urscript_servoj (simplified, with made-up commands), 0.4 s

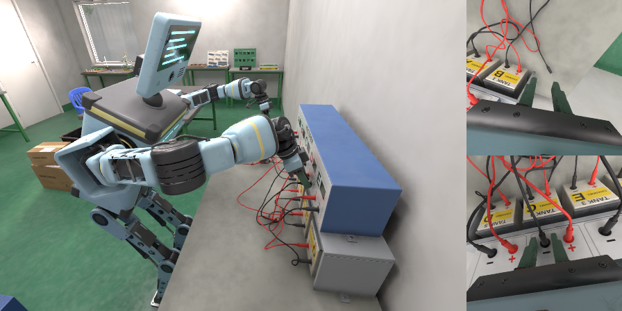R joints 139 28 -106 86 80 -67 61, 673 -144 1013, 53 1 -85, -1 100 0, 28. L joints 117 70 -76 96 90 -81 29, 563 421 982, 34 -15 -93, -2 99 -16, 31. Torso joints 378. Base. Camera 528 -728 1444, -13 85 -51, 99 14 -3
right: servoj([2.4221, 0.4803, -1.8461, 1.4924, 1.4002, -1.1781, 1.0620])
right: rq_move(191)
left: servoj([2.0396, 1.2265, -1.3245, 1.6776, 1.5645, -1.4055, 0.5020])
left: rq_move(184)
set_torso([0.378])
set_base([0.000, 0.000, 0.0000])

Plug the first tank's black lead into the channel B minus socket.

right: servoj([2.4926, 0.6410, -1.7862, 1.6441, 1.5099, -1.2268, 0.9304])
left: servoj([1.9455, 1.0151, -1.4848, 1.5677, 1.0785, -1.2421, 1.0749])
set_base([0.000, 0.000, -0.0005])
